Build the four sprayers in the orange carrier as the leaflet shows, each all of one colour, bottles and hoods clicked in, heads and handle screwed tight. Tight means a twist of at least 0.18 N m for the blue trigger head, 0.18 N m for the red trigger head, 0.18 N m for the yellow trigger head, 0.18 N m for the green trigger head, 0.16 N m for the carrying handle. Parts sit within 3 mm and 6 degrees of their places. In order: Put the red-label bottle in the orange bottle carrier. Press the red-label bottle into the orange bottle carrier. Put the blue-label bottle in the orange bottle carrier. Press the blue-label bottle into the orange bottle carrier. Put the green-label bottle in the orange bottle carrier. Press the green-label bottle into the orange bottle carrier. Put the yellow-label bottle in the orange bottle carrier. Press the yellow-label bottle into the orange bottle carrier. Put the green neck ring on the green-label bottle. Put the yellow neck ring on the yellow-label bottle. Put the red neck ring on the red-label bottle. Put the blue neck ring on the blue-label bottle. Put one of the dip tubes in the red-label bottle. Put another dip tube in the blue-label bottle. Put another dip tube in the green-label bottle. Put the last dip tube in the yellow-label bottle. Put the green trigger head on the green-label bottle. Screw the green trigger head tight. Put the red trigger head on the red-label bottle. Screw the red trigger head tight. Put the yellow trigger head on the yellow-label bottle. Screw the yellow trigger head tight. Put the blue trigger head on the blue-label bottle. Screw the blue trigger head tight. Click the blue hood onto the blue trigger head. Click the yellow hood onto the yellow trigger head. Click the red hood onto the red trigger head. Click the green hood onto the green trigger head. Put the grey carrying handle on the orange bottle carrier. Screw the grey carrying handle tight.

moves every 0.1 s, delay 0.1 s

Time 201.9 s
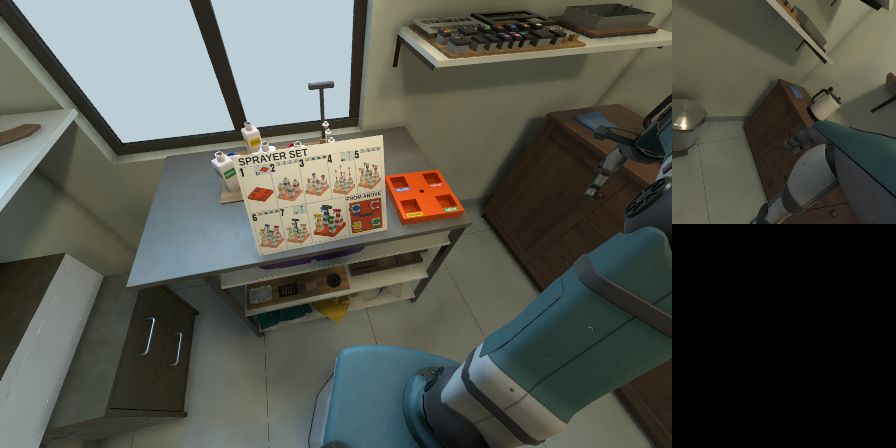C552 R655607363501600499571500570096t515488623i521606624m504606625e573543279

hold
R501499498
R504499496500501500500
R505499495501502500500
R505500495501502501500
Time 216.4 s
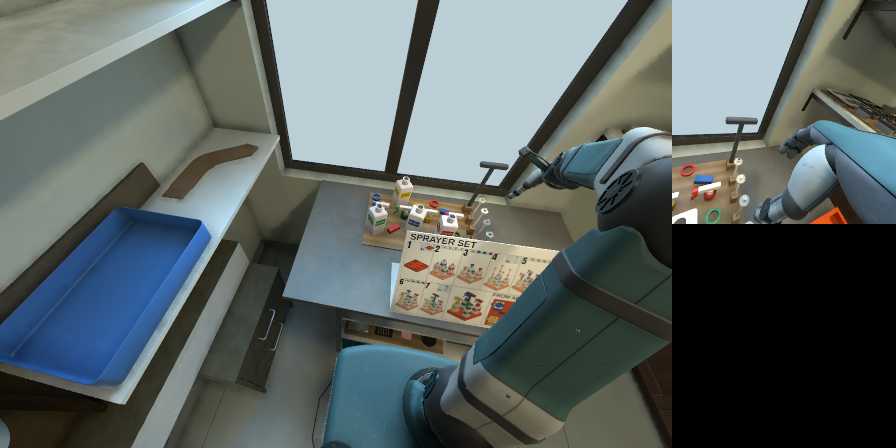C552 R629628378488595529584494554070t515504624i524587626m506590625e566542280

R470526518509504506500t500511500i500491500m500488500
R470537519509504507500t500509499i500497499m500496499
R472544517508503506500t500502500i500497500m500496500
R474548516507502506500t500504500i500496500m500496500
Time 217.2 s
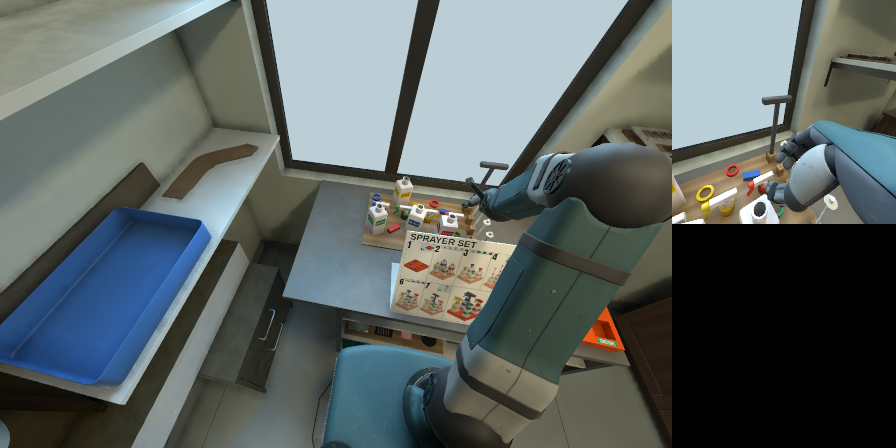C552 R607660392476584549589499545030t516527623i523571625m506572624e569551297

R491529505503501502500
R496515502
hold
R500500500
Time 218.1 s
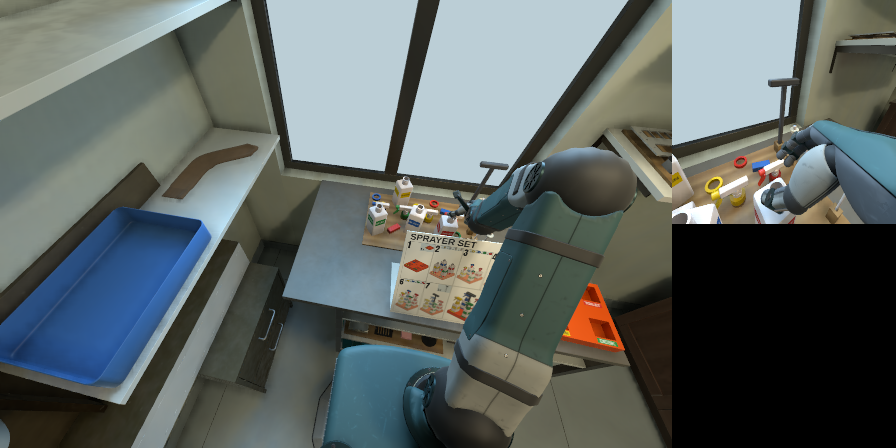C552 R604672394474581553590499544044t515518625i523576625m506576626e571559306

R500521500t500507500i500496500m500494500
R500511500
R500507498t500506499i500496500m500494499
R500504498499500501500t500505499i500496500m500494499
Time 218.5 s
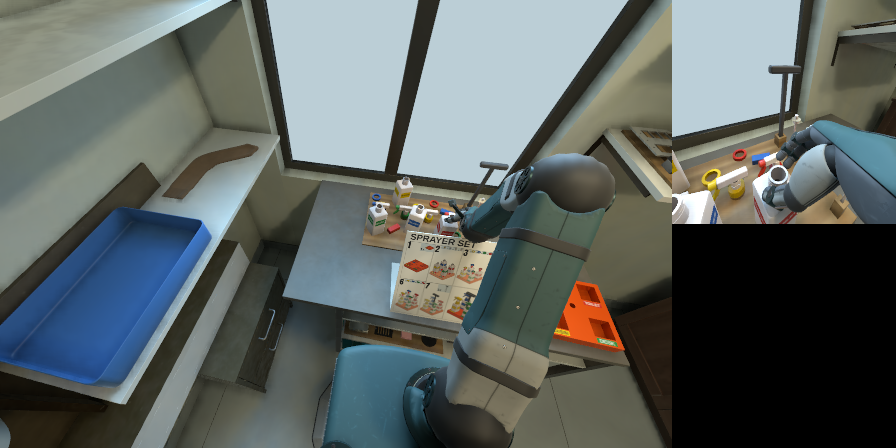C552 R604680394475581553590499544036t515522625i523573625m506572626e574564311

Rt500504500i500496500m500495500
Ri500496500m500496500
Rt499503500i500496500m500496500
Rt499500500i500496500m500495500
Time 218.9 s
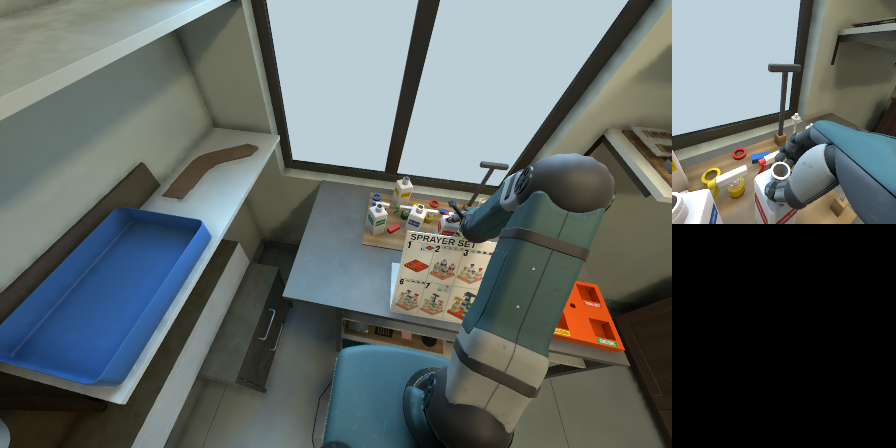C552 R604680394474581553590499544026t516527624i523569625m506566625e574564311

Ri500496500m500501500
Ri500496500m500501500
Ri500496500
Ri500495500
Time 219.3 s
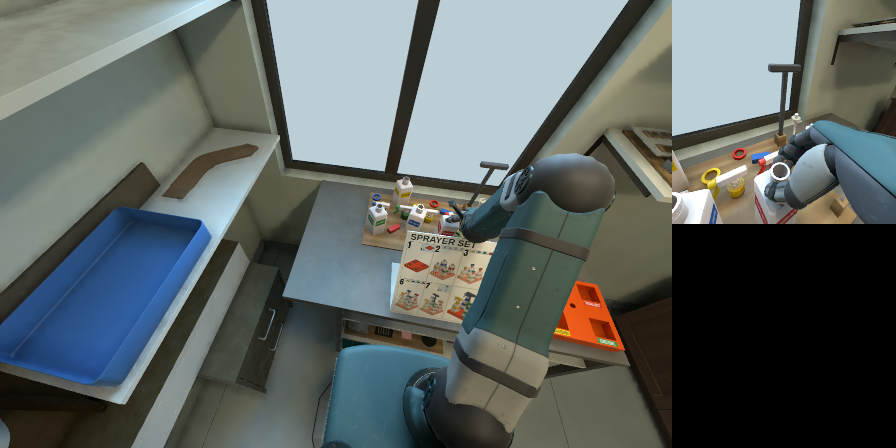C552 R604680394474581553590499544024t515526625i523564625m506565625e574564310

Ri500495500
Rt500503500i500500499m500499500
Rt501507499i500500499m500498499
hold
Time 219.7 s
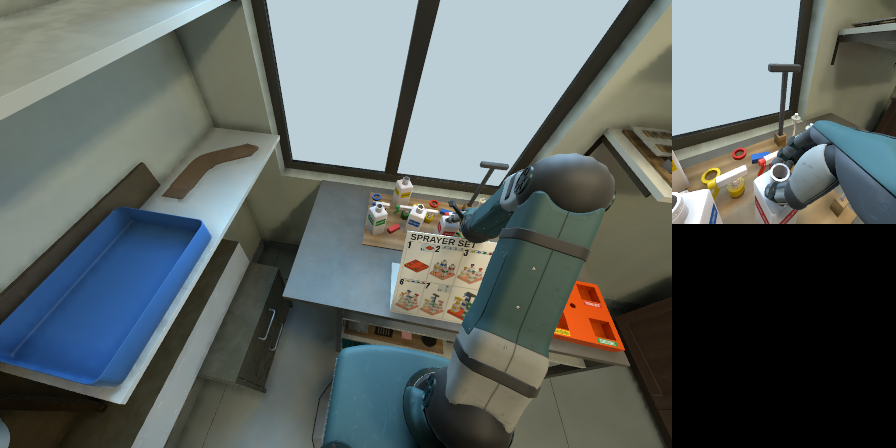C552 R604680394474581553590499544022t515526625i524560625m506565625e574564310

R500503499499499500500i500497500m500498499
R499502500494495497500t500504499m500497499
R499502501489491494500
R500501502486487492500m500498500
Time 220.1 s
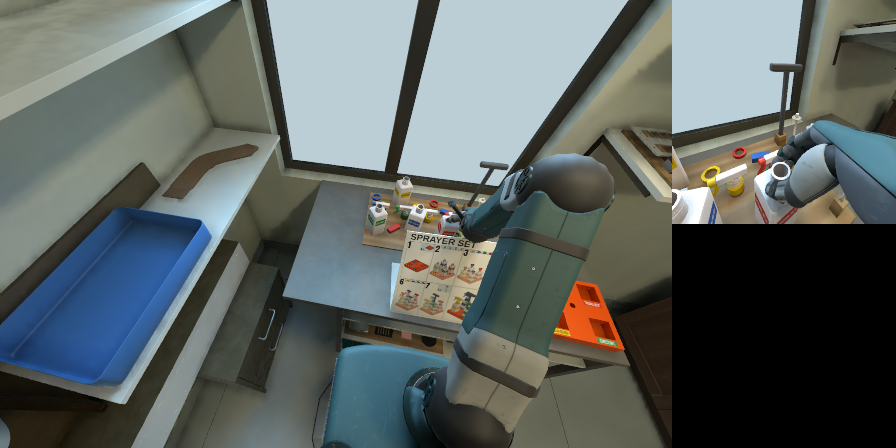C552 R604680394475583550588499547020t515528625i524561626m507565625e573564311

R499501502485485491500t500505499
R499500502486484490500m500498500
R499500503488483490500t499506499
R498500503489483490500m500497499
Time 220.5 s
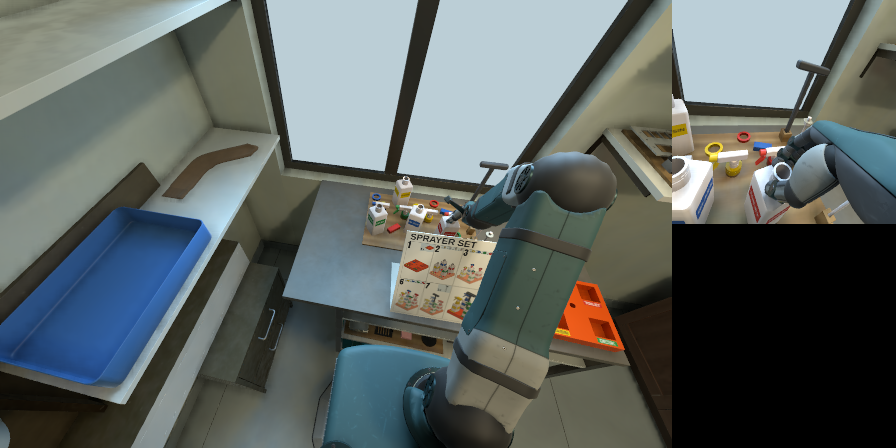C552 R604680394478594527577500564019t516528625i524560625m507564625e573563310

R498500503490482490500t499504499
R498501503491482489500
R498501502493482489500t498503499
R498500502494483489500m500498499
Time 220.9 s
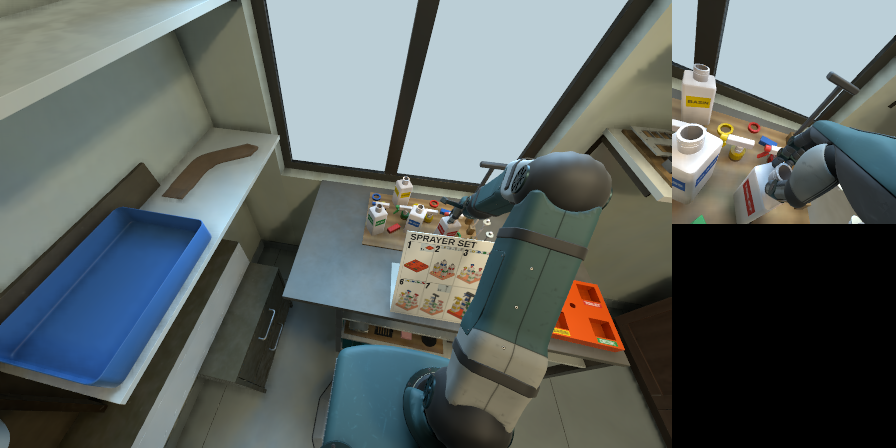C552 R604681394488599508558500582019t516529624i524560625m507564625e572563311

R498500502495485491500i500500499
R498500501497491494500t500501500i500501500m500499500
Rt501499500i500502500m500501500
Rt501496500i500504501m500503500
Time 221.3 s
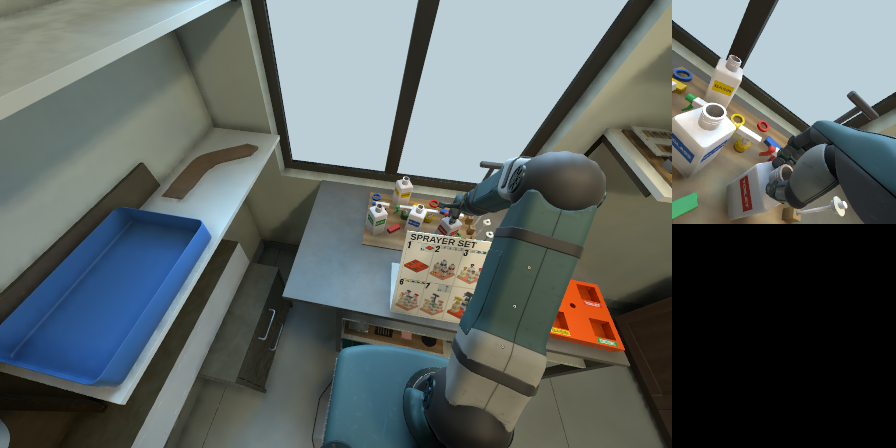C552 R603681394500600500540500592019t515529624i524560625m507565625e571564311

Rt501495500i500505500m500505500
Rt500494500i500510500m500506500
Rt499497500m500503500
hold
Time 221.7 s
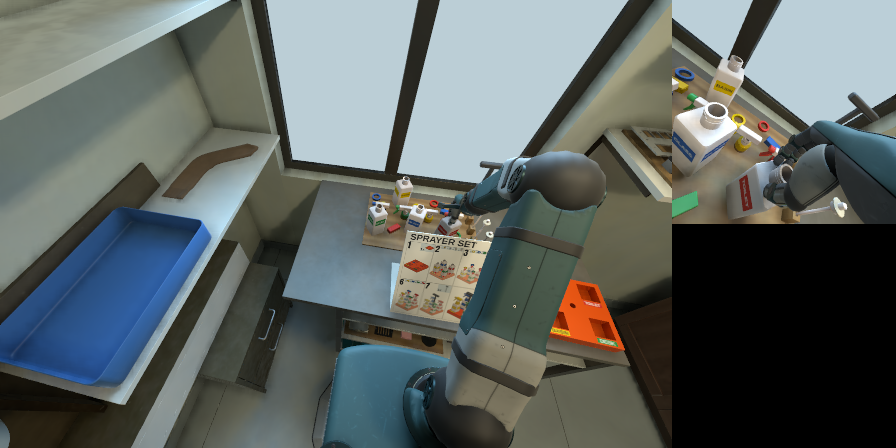C552 R603681394500600500540500592030t516523624i524566625m507570626e571563311

hold
hold
R501489500
R502481500t500495500i500505500m500505500
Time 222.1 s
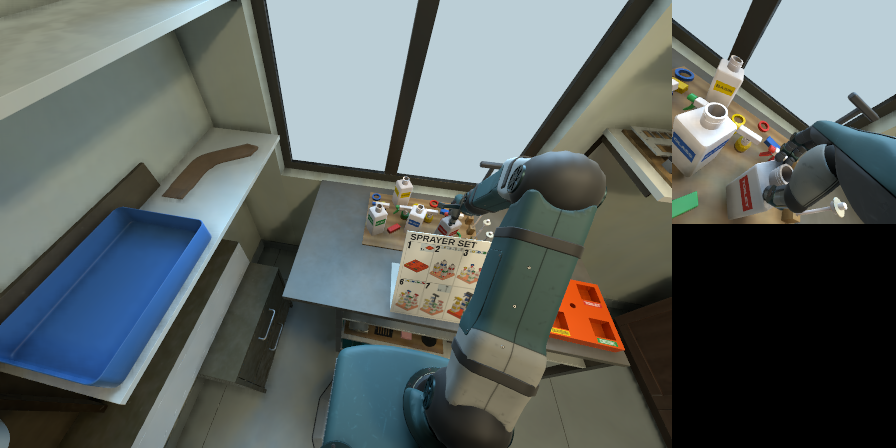C552 R603681394500600500540500592035t515522624i524571625m507571625e571563311

R504487500500501500500
R505500500
R504512501
R502515500
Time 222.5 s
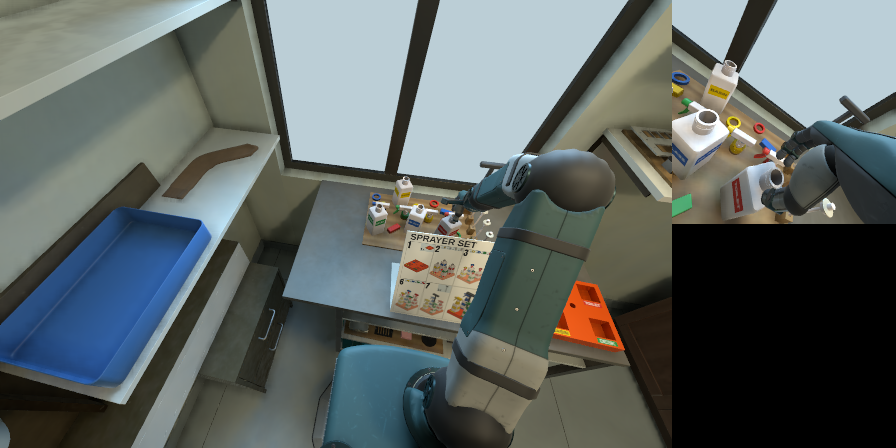C552 R605677394500600500541500591044t515518624i524576625m507576626e571561309

R500510500
R500504500
hold
Rt500507500i500495500m500494500
hold
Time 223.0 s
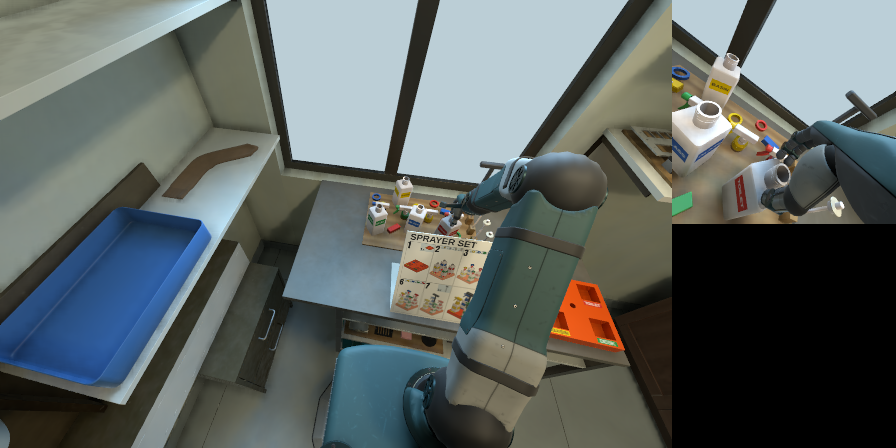C552 R605681394500600500541500591044t515517624i524576625m507576626e572564311

Ri500495500m500494500
Rt500504500i500495500m500494500
Rt500504500i500495500m500494500
Rt500504500i500495500m500494500
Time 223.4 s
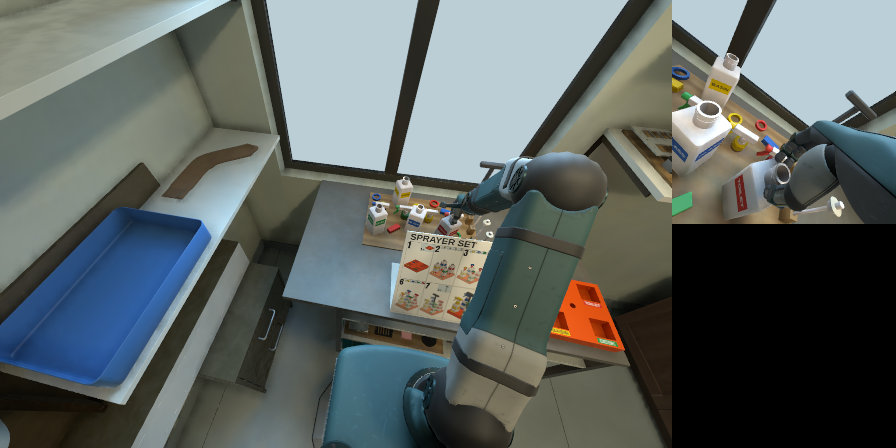C552 R605681394500600500541500591031t515524624i524570625m507569626e572564311

Rt500504500i500495500m500494500
Rt500505500i500495500m500494500
Rt500499500i500495500m500499500
Ri500495500
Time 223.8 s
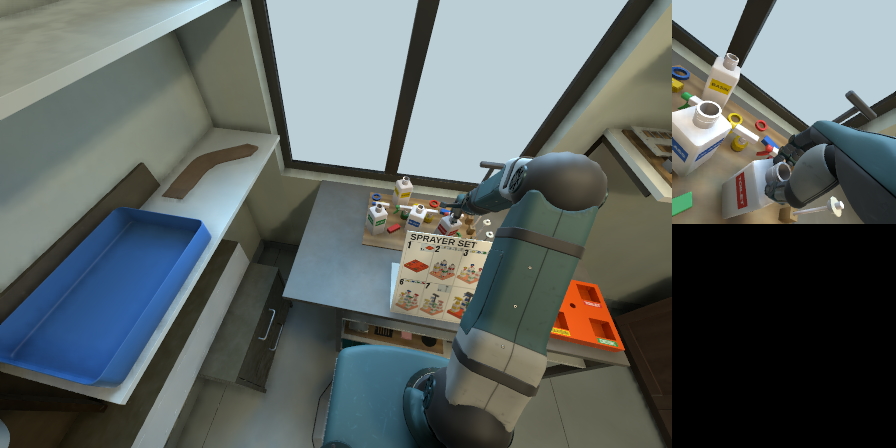C552 R605681394500600500541500591021t515527625i524563625m507563626e572564311

Rt500505499i500499500m499496499
Rt501513497i499498499m499493498
Rt501513497
Rt501513497i499496498m500494497
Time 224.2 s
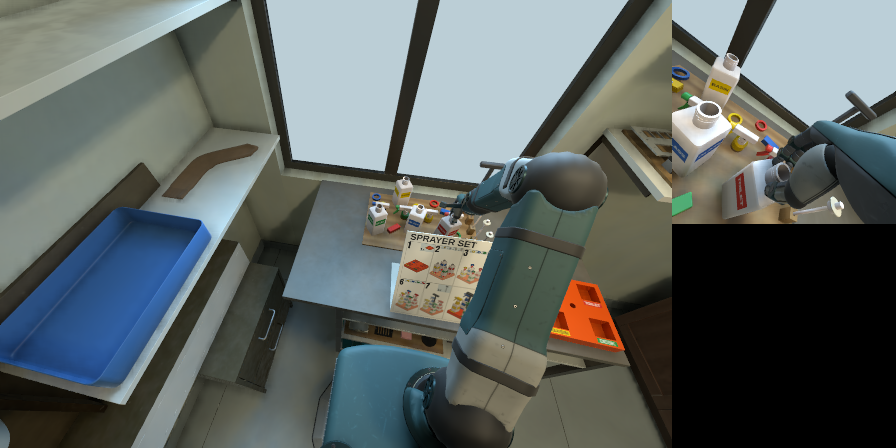C552 R605681394500600500541500591020t515527625i524562626m506561626e572564311

Ri499495498m500493497
Rt500513497
hold
R500498499
R501487499500501500500
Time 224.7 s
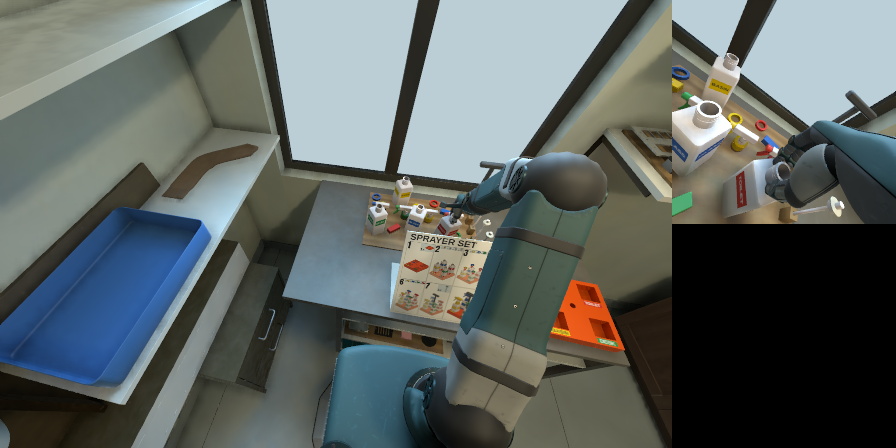C552 R605681394500600500541500591019t516528625i524562625m506561626e572564311

R503473498
R509460495500502500500
R515452492500503500500
R519448490500504500500t500515496i499494499m500492497
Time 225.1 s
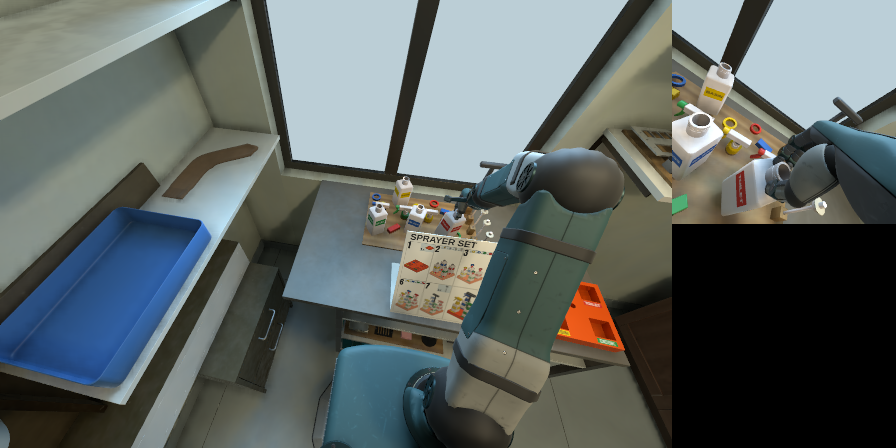C552 R607671393500600500542500591019t516528625i524562625m506561626e570558306

R520448488500505500500t500516495i499493498m499491496
R524450486499505500500t500517495
R528453484499506500500
R534458482500507500500
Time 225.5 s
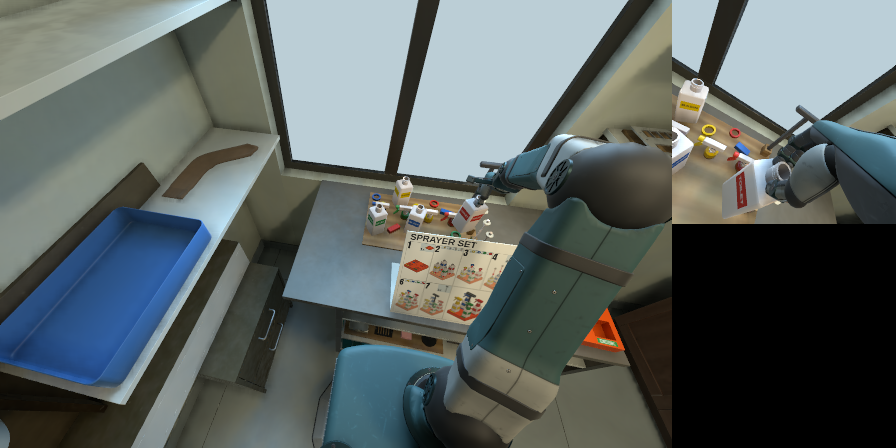C552 R615649388500600500548499588018t515529624i524562625m506561626e569550295

R538463479500508500500m500491496
R543470476499509500500
R546477474499509500500
R548485473500510500500
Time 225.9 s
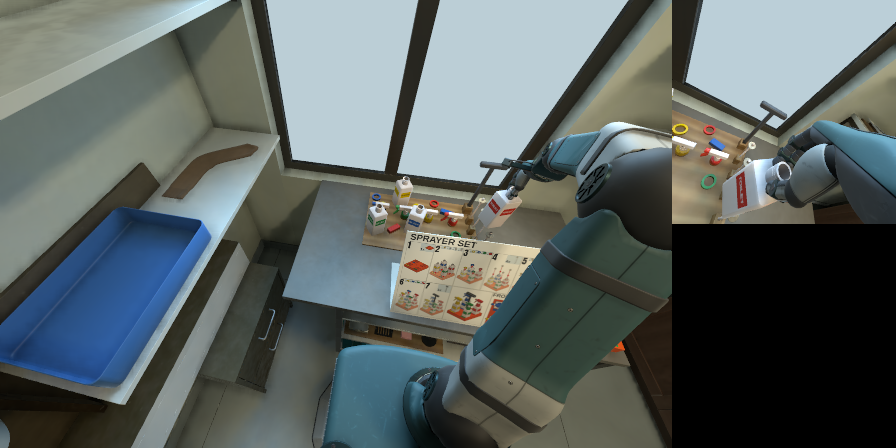C552 R630633380500600500558500582018t515529624i524562625m506561626e570546288

R550490472500510500500
R551496471500510500500
R551500470500510500500
R551503470500510499500
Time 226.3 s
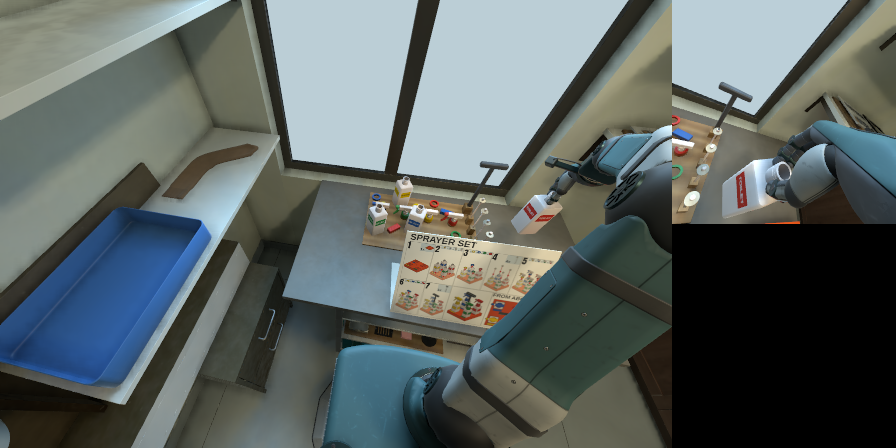C552 R650629369500600500569500572018t515529624i524562625m506561626e576547285

R551507470500509499500
R550511471500509499500
R549515472500509500500
R548520472500508500500
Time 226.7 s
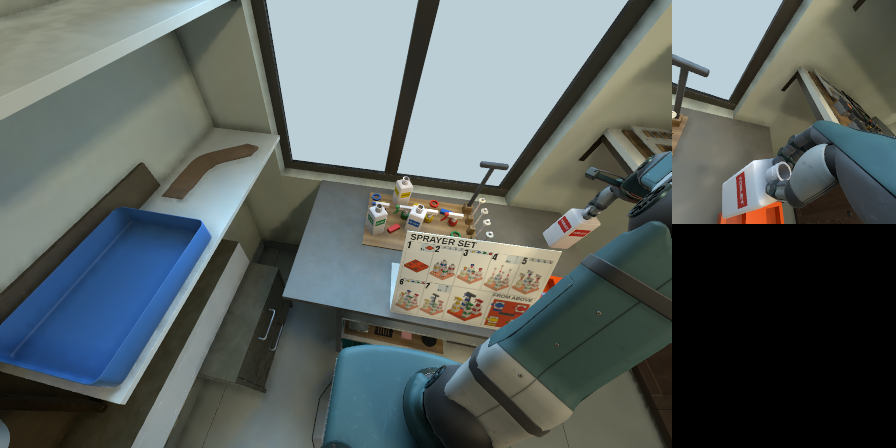C552 R671631357500600500578500562018t515529624i524562625m506561626e585551284

R545524473500508499500
R542529474500507499500
R540534476500506499500
R538538478500506500500
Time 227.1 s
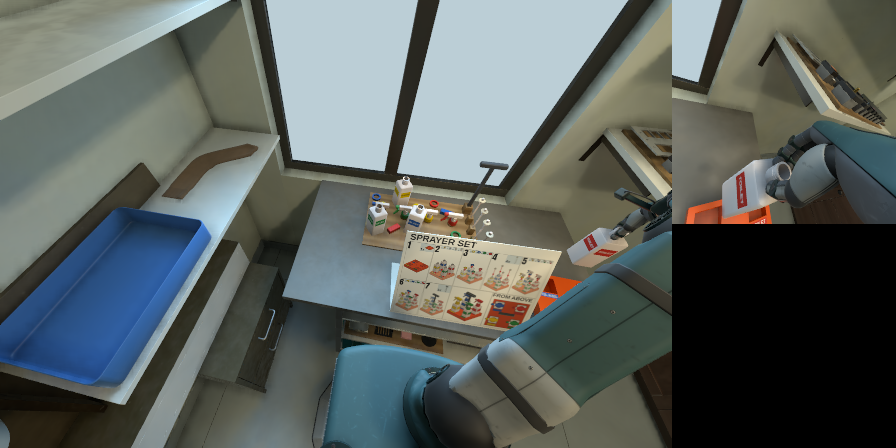C552 R690641346500600500585500553018t515529624i524562625m506561626e597559284

R536540479500506500500
R535540479500505499500
R532538481500505499500
R524533485
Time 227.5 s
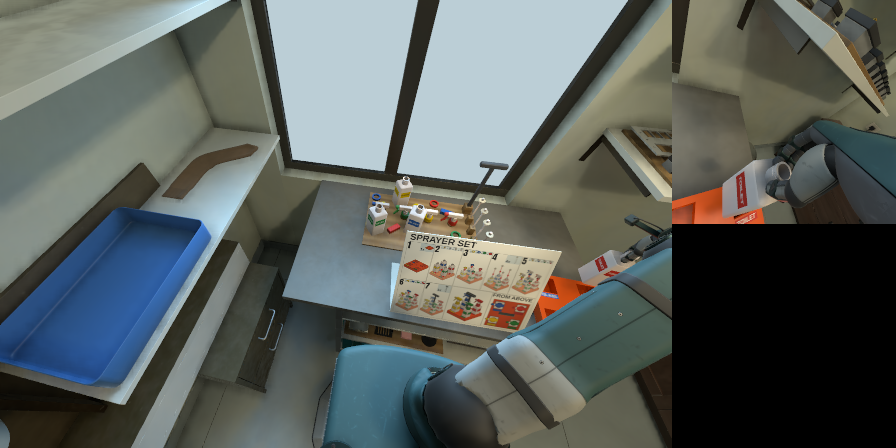C552 R705658338499600500589501545018t515529624i524562625m506561626e608572284

R515525491500502499500
R507514496
hold
hold
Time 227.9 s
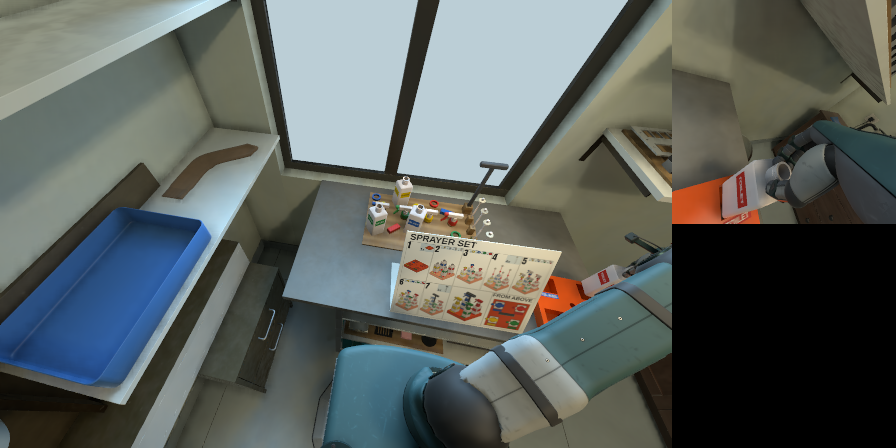C552 R712669333500600500591500542018t515529624i524562625m506561626e614581284

hold
hold
R501503503498498501500
R503506506496495502500
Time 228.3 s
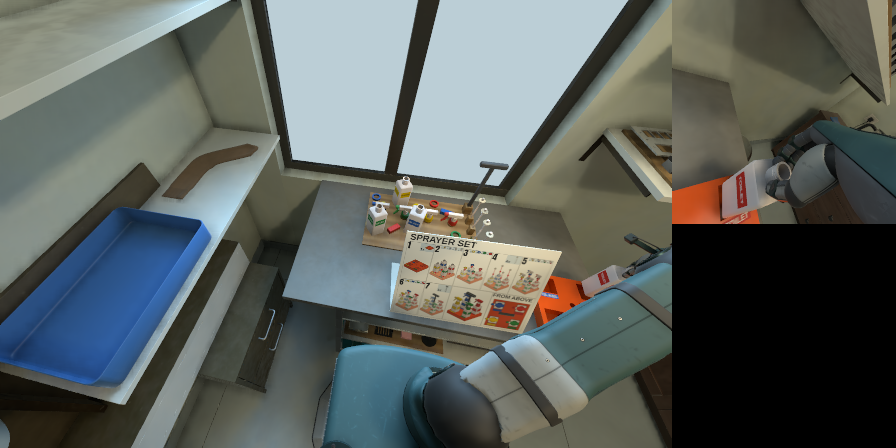C552 R713669333500600500591500542018t515529624i524562625m506561626e614581284

R504508508494493502500
R503508507495493502500
R501507504497496501500
R501506502
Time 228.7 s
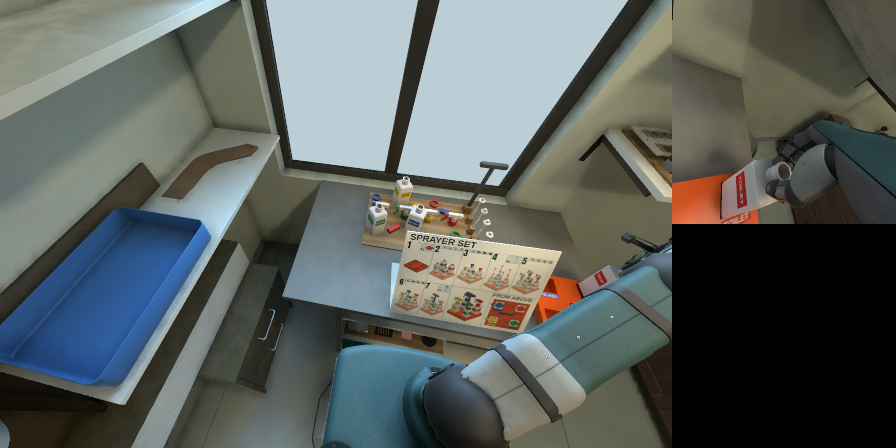C552 R714672336497600492586506550018t515529624i524562625m506561626e617588286

R503504502
R504502503
R503502502
R501503500
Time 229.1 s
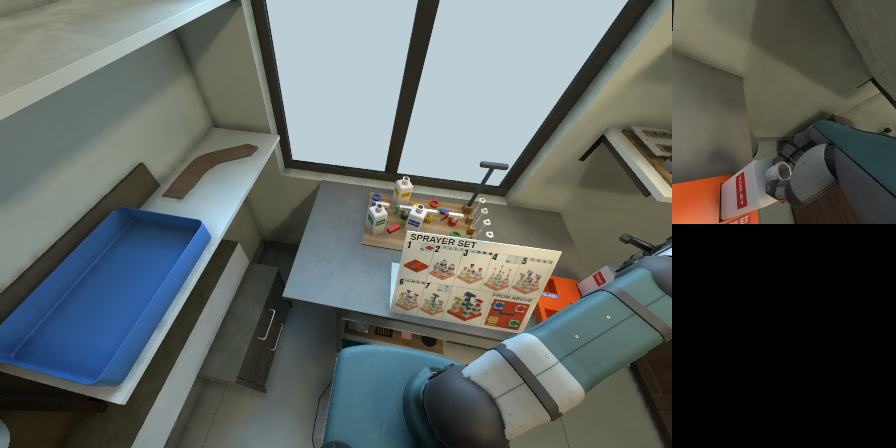C552 R715674337497600492586507550018t515529624i524562625m506561626e618591287

R499504499
R498506499
R499504500
hold
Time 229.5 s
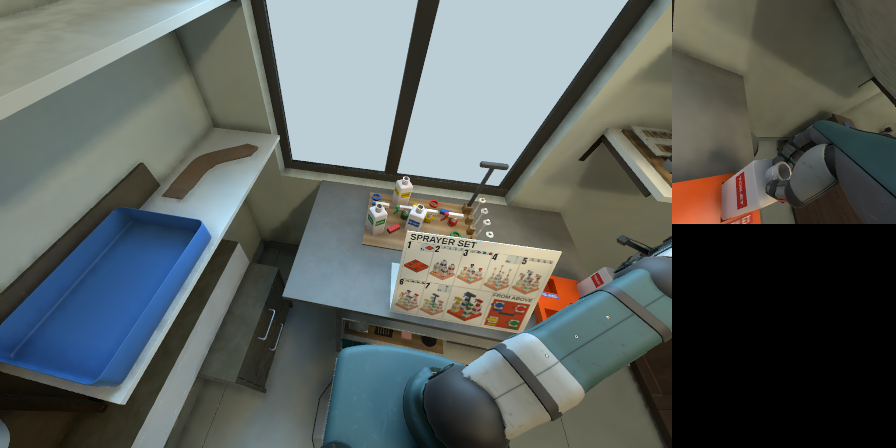C552 R715676337497600492586506550018t515529624i524562625m506561626e618592287

hold
hold
R496503495502501497500
R492507490504503494500
R492510491504503494500
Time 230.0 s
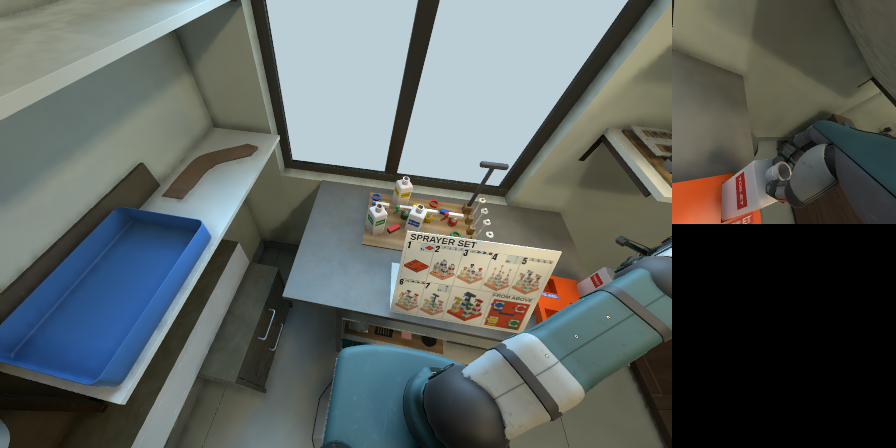C552 R714677336499600493587505550018t515529624i524562625m506561626e617590286

R495512495t500512497i499494498m500493497
R499509499501500499500t500504499i500498499m500498499
Rt500499500i500501500m500501500
Rt500497500i500504500m500503500
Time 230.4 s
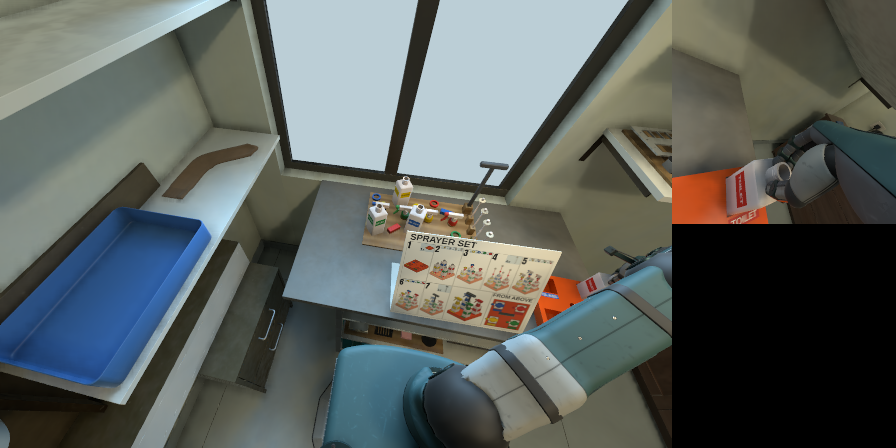C552 R712681334504600497588498548019t515528625i524562625m506561626e616586285

R500500500500500500500t500496500i500505500m500505500
R500500500t500495499i500506500m500508499
Rt500498499m500505499
hold
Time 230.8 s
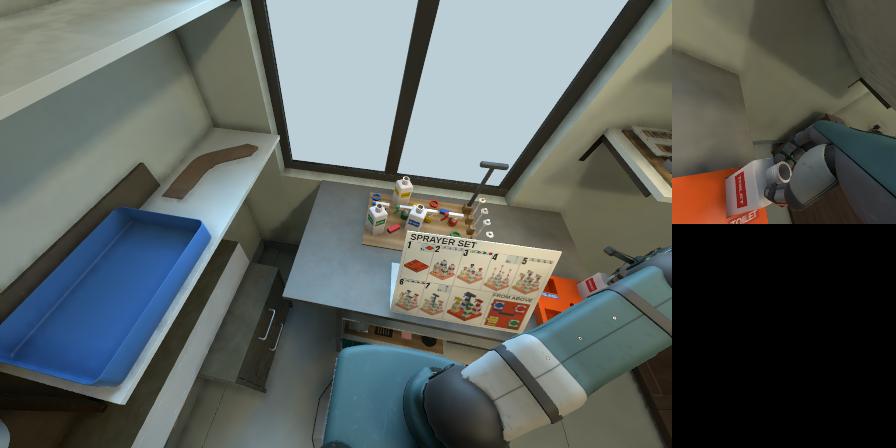C552 R712681334504600497588498548029t515524624i524567625m506567626e616586285

Rt500501500
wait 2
R500504500
R500509500
R500511500
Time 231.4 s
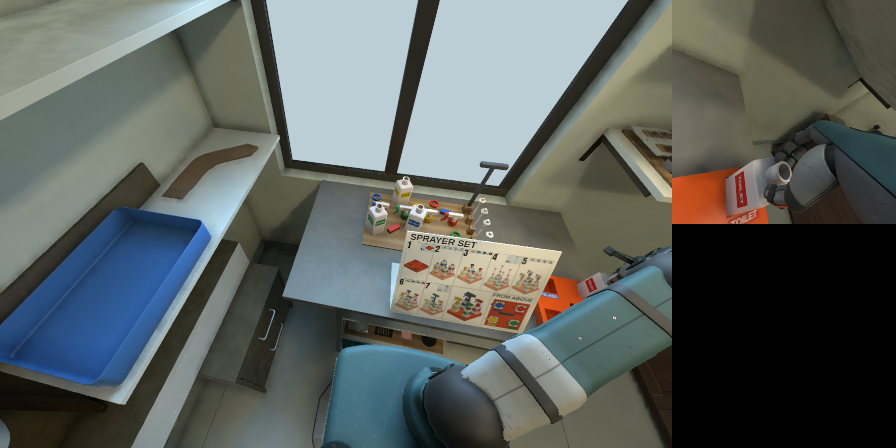C552 R712681334504600497588498548031t515524624i524569625m506570625e617587285

R499514500
R500517500t501502501
R500519500t501504500i499498500m500499500
R500520499t501510499i499495499m500496499
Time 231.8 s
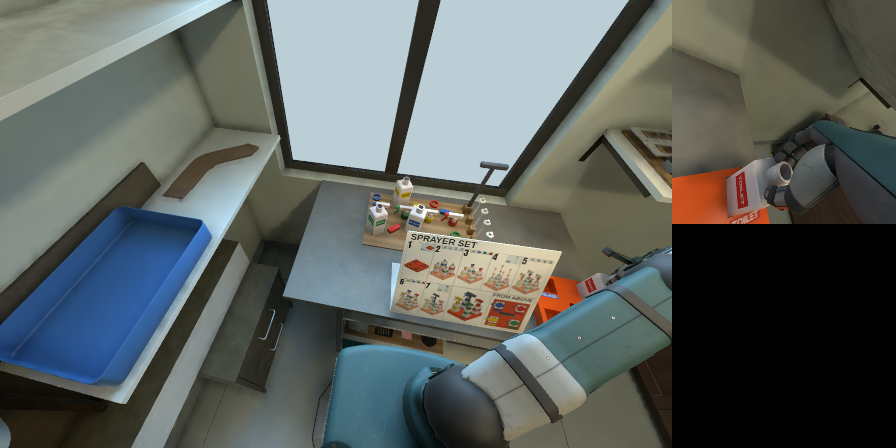C552 R713682334504600497588498548032t514523624i524569625m506570625e618588286

R500519500t502515497i499493499m500493498
R501513500i499494499m500494498
R501505500t501499501i501505501m500504501
R501495500i501506501m500506502
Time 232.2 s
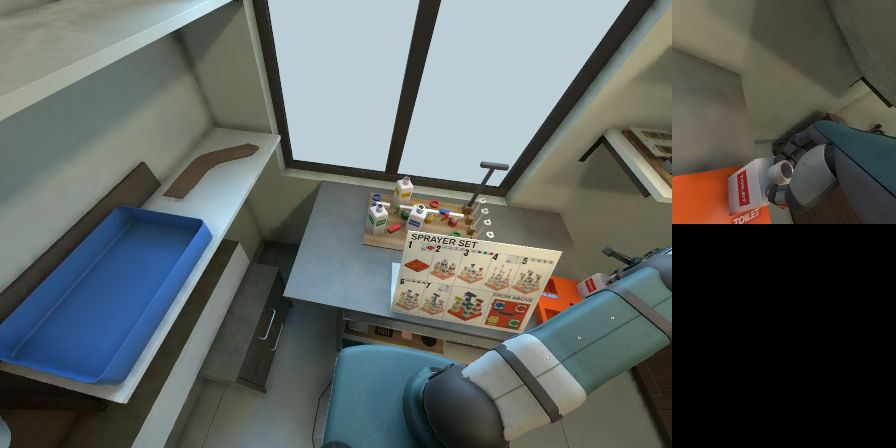C552 R713682334503600497588499548024t514526623i523565625m506565624e618588286

R500485500t501495502i501507501
R500474500i500503500m500501500
R500472499t500499500i500499500
R501481499m500499500
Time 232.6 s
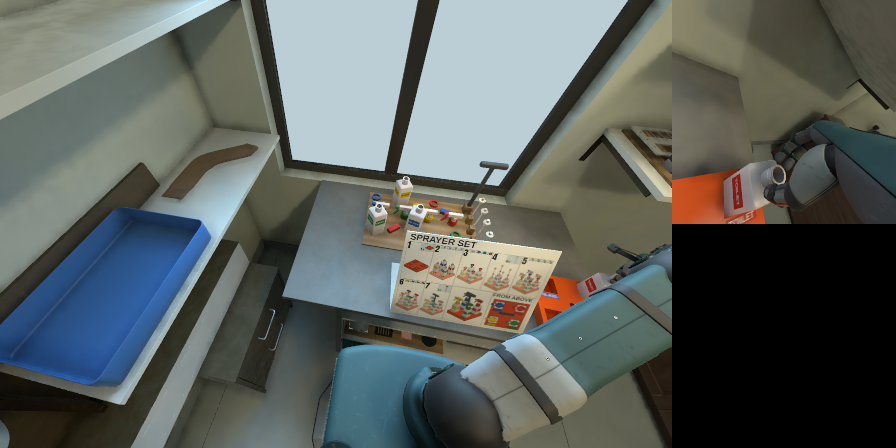C552 R712676334504600497588498548032t515523625i524571625m506570625e615584285

hold
Rt500501500
hold
hold
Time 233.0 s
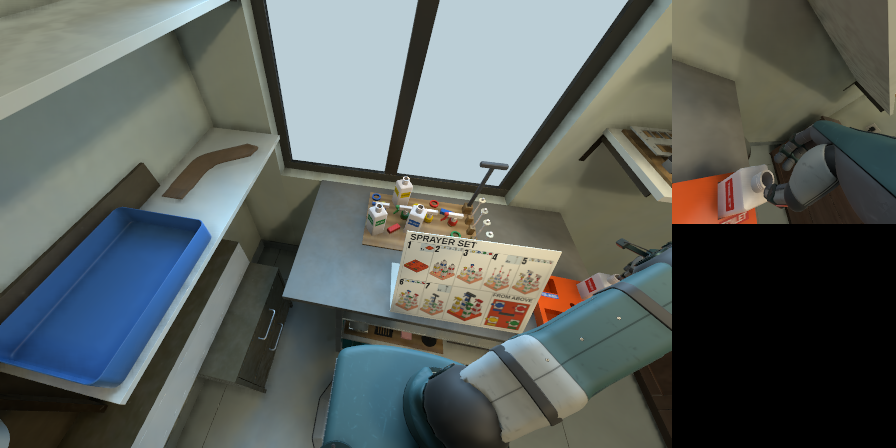C552 R712672333504600497588498548030t515524625i524569625m506569625e614581284

Rt500496501i499506501m500496498
Rt499485502i497515502m499483486
Rt500473500i496525501m499476469
Rt500471498i493528498m500480461
Rt501479497i495518497m501494470
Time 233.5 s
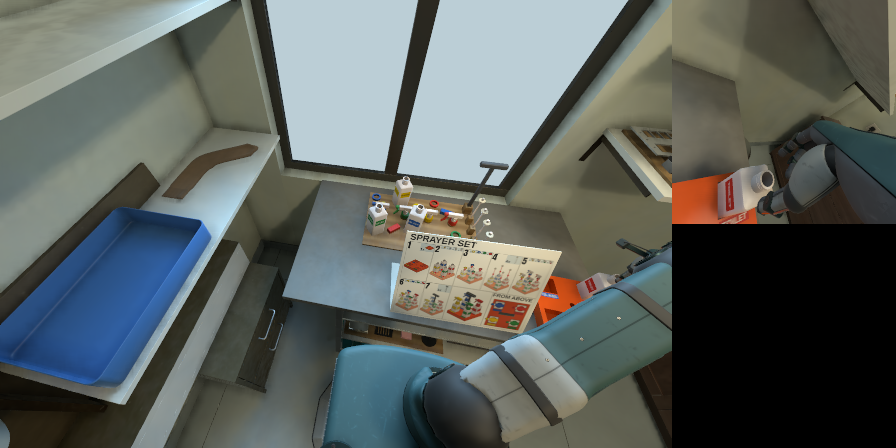C552 R712672333504600497588498548050t515504626i521590627m505547601e614581284

Rt500488497i496510497m501499485
Rm501499494
Rm500499495
hold
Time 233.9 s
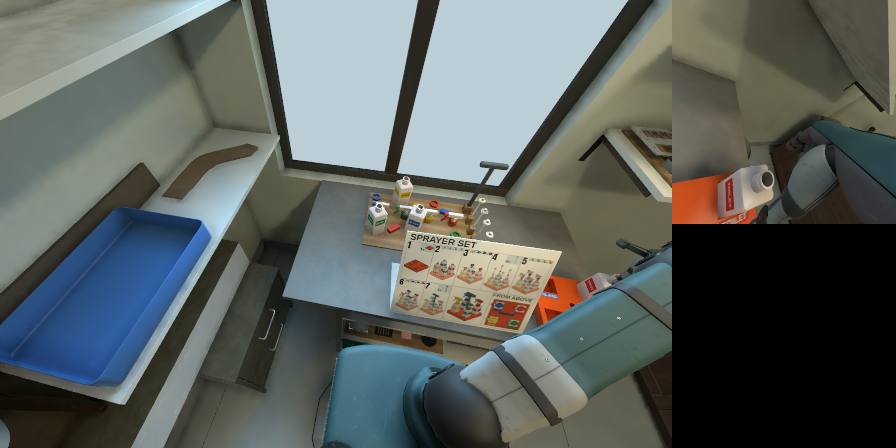C552 R712672333504600497588498548071t515488623i516605624m506543578e614581284

R499500501m500501497
R495498505499499501500
R490496510498497502500
R480493519497495504500
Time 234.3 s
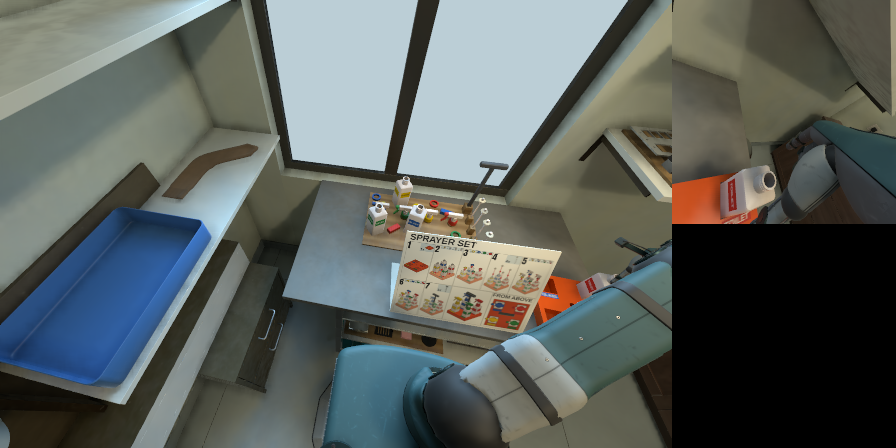C552 R711671335503600496587499549072t515488623i515605624m506544574e614581285

R469490527495492507500
R460488532494490508500
R455488533493489509500
R452491531492489510500
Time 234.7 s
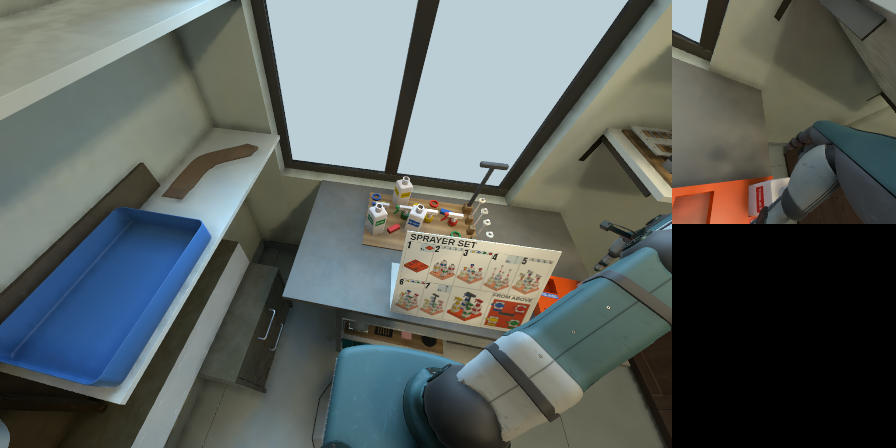C552 R697667346495599489580510559072t515488623i515605624m506544574e610578289

R450492530492488510500
R448494528492488510500
R446495526491488509500t500506502i499494502
R445497523491488509500t500511502i499490502
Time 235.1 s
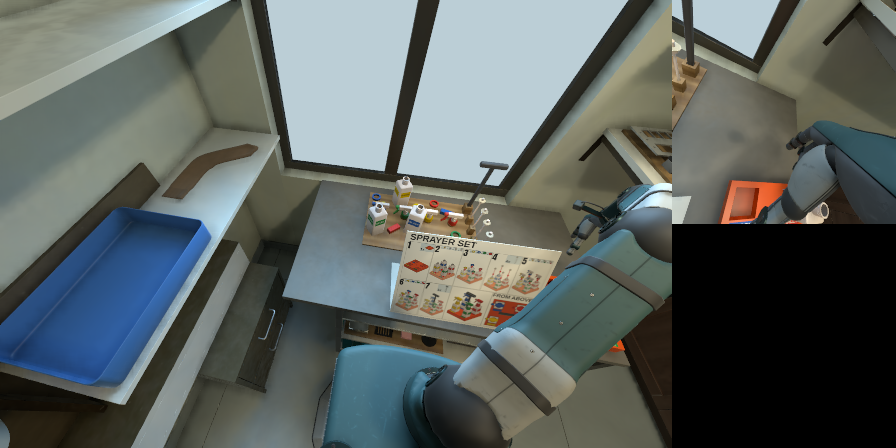C552 R676664357485596476567528569072t515488623i515605624m506544574e603574296

R444499521491488509500i500492501
R443500519491488509500i500496500
R442501518490487509500t500504500i500497500
R442502517490487509500t500503500i500496500
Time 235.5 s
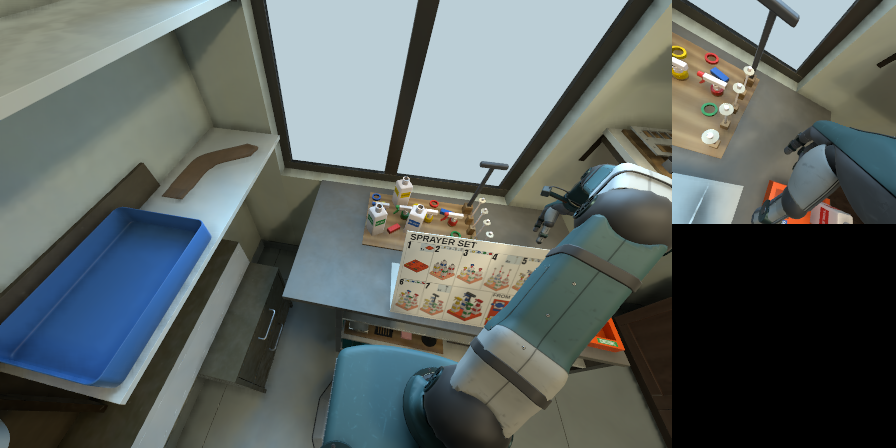C552 R653663364479590461549544575056t515499625i515595626m506544574e595571302

R442503517490487508500t500504500i500496500
R443505517490486508500t500504500i500497500
R443509516490486507500t500504500i500496500
R446516515490486507500t500504500
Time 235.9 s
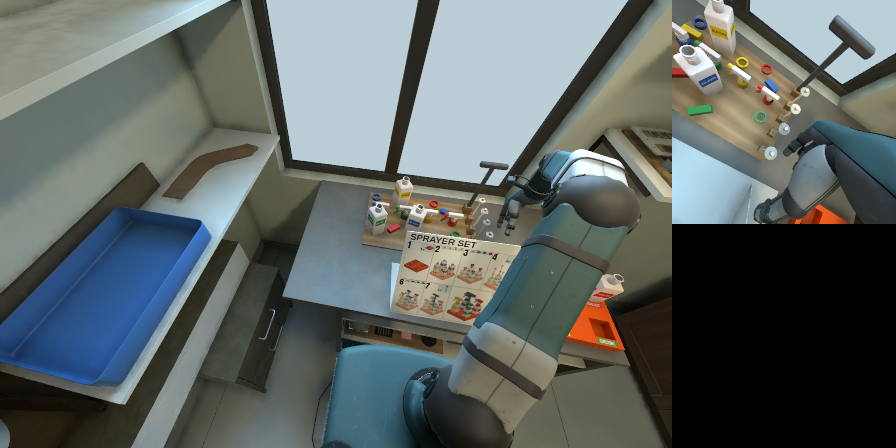C552 R629664371480580444528559575049t515503625i515590626m506544574e588572309

R450523514491487506500t500504500i500496500
R461534511493490504500i500496500
R474543507495493503500t500503500i500496500
R487550503t500503500i500496500
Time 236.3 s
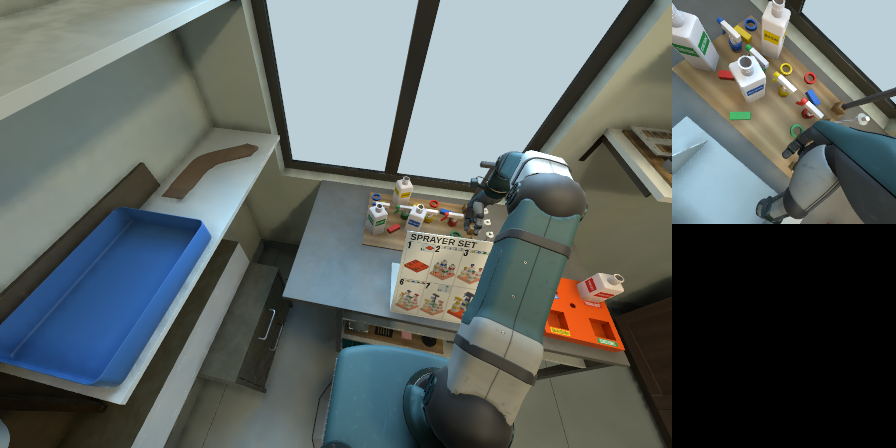C552 R610675376484572432511569571043t515507625i515585626m506544574e581578318

R496555500t500503500i500496500
R499553494500500500500t500503500i500496500
R498549487t500503500i500496500
R496538482500501500500t500503500i500495500
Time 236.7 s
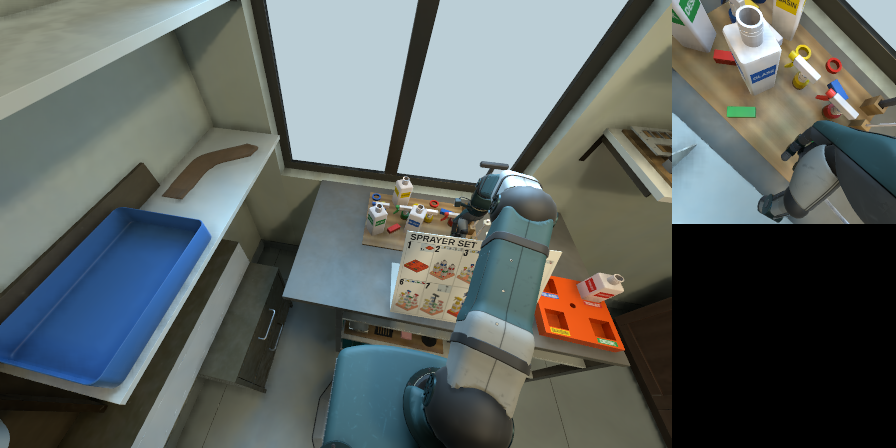C552 R607697374485570430509571570037t515511625i515580626m506544574e582591323

R496527481t500503500i500495500
R498514487t500504500i500494500
R499505495t500504500i500494500
Rt500504500i500494500
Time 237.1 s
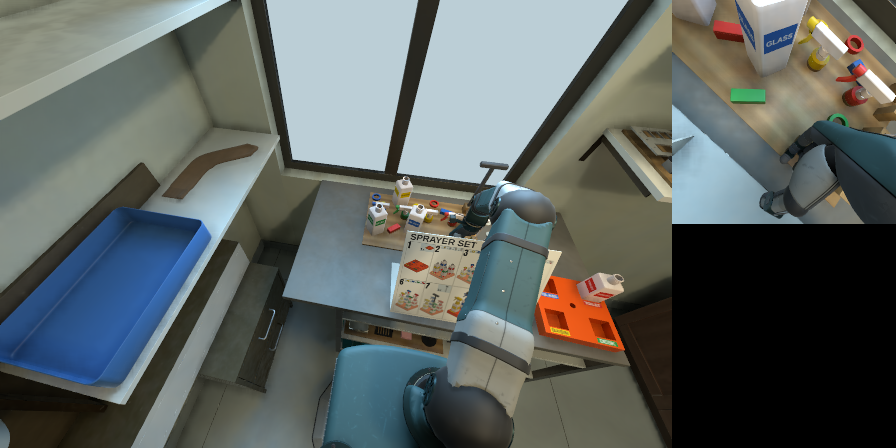C552 R606707368484570431509571570030t515515625i515574626m506544574e583593324

Rt500504500i500494500
Rt500505500i500494500
Rt500505500i500494500
Rt500505500i500493500
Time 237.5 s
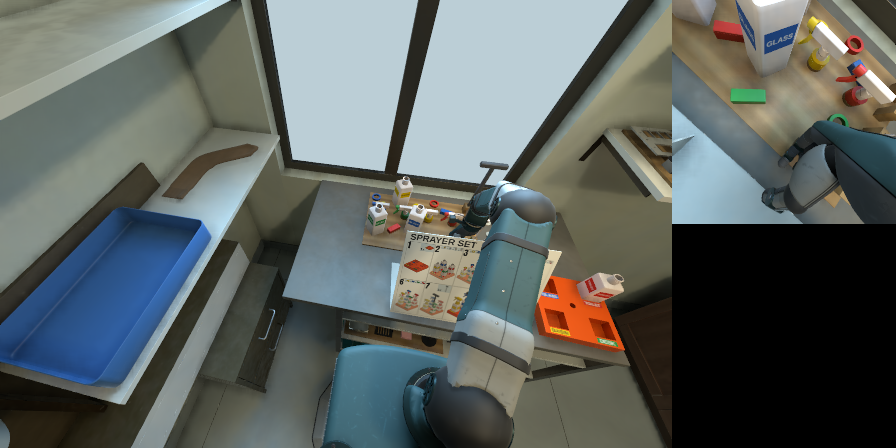C552 R606707368484570431509571570021t515520625i515567626m506544574e583593324

Rt500505500i500493500
Rt500506500i501493500
Rt500506500i501493500
Rt500506500i501493500
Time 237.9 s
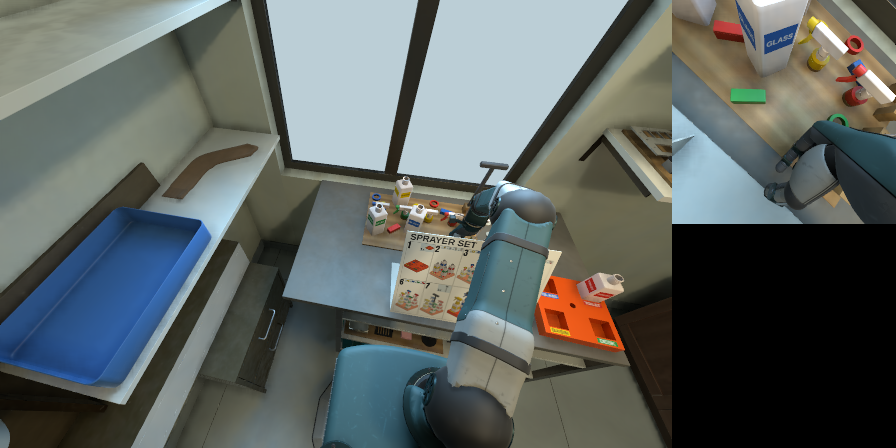C552 R606707368484570431509571570010t515526625i516558626m506544574e583593324

Rt500506499i501493499
Rt500506500
R500500499t500505500
R499503493500501500500t500505500
